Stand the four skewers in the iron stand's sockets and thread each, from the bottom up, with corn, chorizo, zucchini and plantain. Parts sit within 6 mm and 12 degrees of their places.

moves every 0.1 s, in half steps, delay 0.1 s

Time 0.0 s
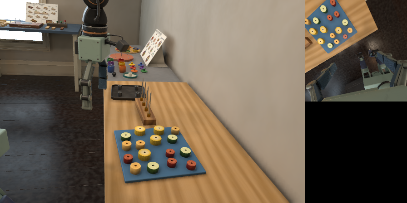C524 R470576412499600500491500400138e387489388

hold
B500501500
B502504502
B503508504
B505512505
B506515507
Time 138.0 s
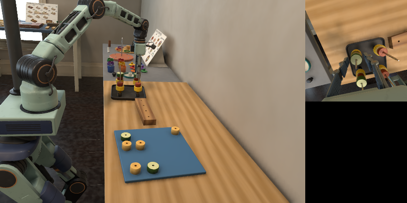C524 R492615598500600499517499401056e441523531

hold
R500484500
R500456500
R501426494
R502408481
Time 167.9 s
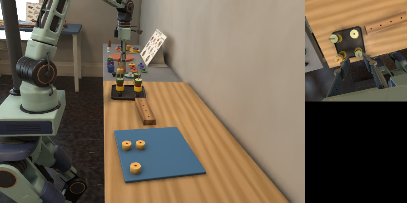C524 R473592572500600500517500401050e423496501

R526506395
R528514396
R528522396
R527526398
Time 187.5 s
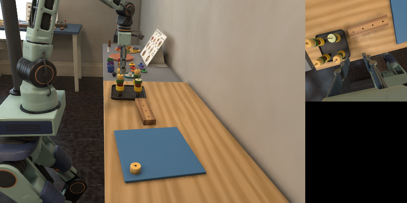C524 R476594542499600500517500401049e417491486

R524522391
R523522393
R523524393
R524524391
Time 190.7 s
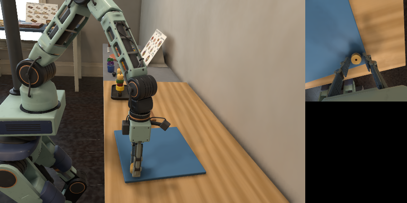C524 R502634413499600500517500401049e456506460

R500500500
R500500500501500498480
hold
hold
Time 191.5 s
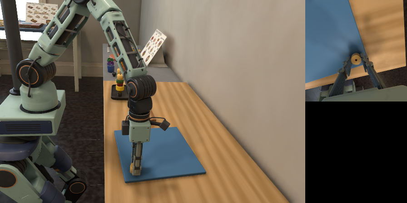C524 R502634413500600500517500401034e456506460

R500470500500500500500
R501442507
R498430537
R495432569
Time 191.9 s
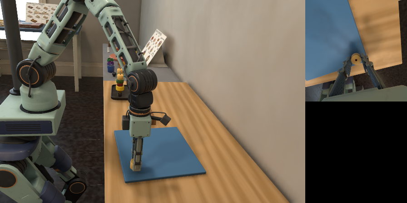C524 R502628413500600500517500401034e452503461

R495450593
R496468605
R494478608
R494478608
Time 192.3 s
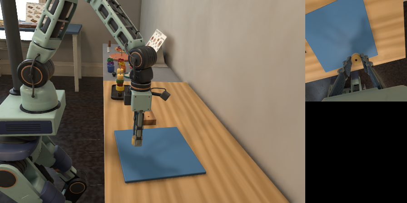C524 R502616432500600499517499401034e440496470

R496478609
R496478609
R495478611
R495476611
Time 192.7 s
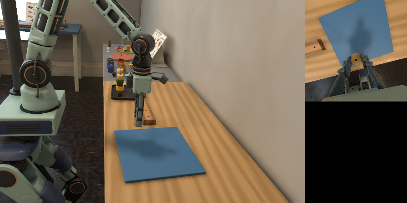C524 R501612453500600499517499401034e430492475

R495476611
R494476608
R494478608
R496478609
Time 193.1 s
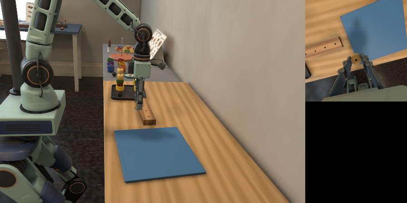C524 R500606480500600499517499401034e424491478

R496478609
R493476610
R494478608e500506531
R496478609
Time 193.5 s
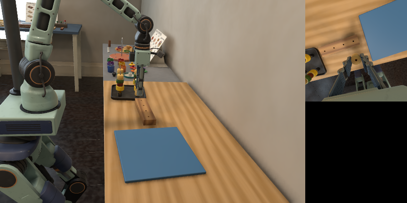C524 R499602501500600499517499401034e423491482

R495478611
R494480608
R494480608
R496480609
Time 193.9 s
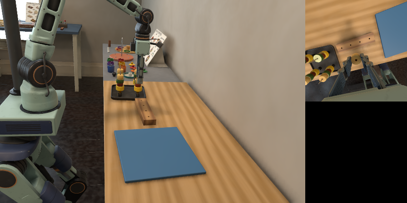C524 R498597525500600499517499401034e425493491

R496482609
R495486611
R493492610
R495500607
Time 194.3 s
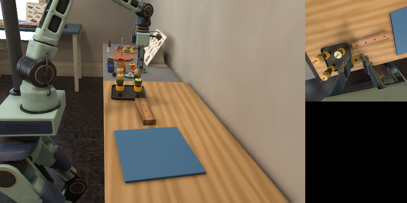C524 R496592552499600499517499401034e430498502

R497510589
R496518563
R499514530
hold
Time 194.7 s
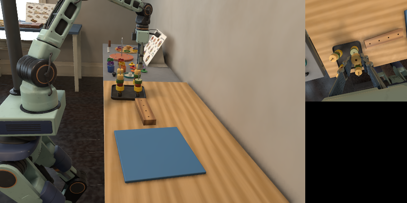C524 R495594572499600498517499401034e434505513

hold
hold
R500500500
hold
R500508500
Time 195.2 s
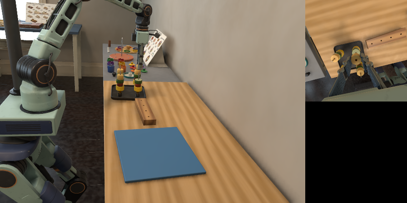C524 R495595573500600499517500401034e434505513

R500524500
R500542500e498506513
R500554500
R500556500
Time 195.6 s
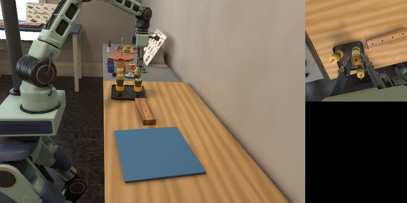C524 R495600573500600499517499401034e434506514

R501548498
R501530498
R500512500
hold
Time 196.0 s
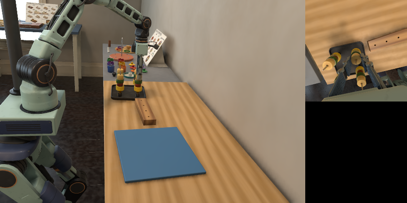C524 R495609572500600499517499401034e435508517

hold
R498502499500500500526
hold
hold
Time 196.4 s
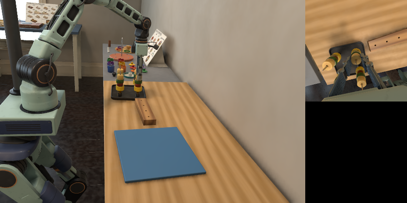C524 R495610572500600500517500401035e435508517

hold
hold
hold
R502486501
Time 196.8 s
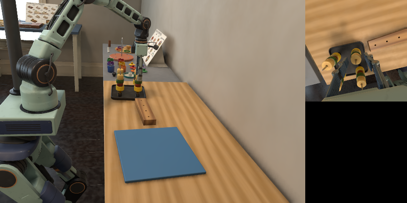C524 R495610572500600500517500401060e435508517

R502460501
R498432499
R496412498
R489404490
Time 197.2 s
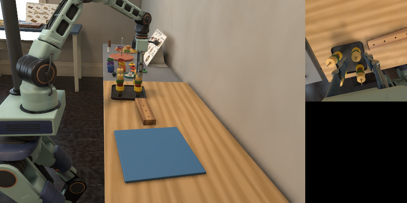C524 R495602572500600500517500401060e434506515

R475412474
R458426458
R446440443
R438456435
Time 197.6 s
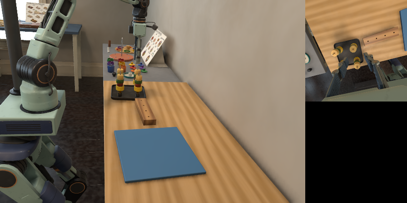C524 R490583567500600500517500401060e428499506

R435464433
R439470437
R453478450
R470488470
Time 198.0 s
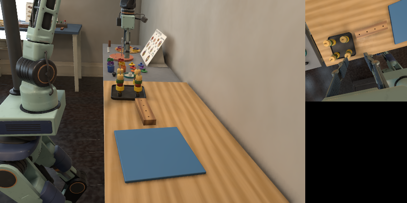C524 R477574553501600500517500401060e416491490

R487496489
hold
hold
hold
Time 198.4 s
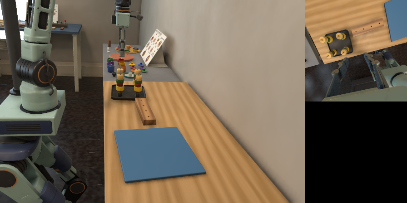C524 R473572549500600500517500401060e413490485

hold
hold
hold
hold
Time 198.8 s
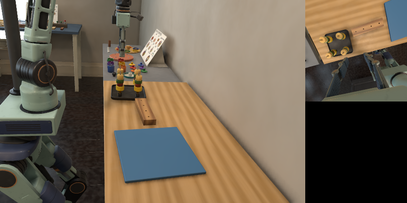C524 R473572549500600500517500401060e414490485

hold
hold
hold
hold
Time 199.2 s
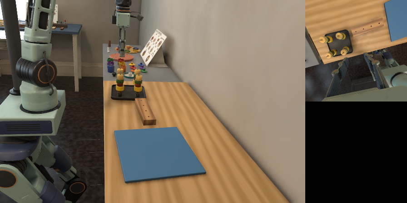C524 R473572549500600499517500401060e414490485

done
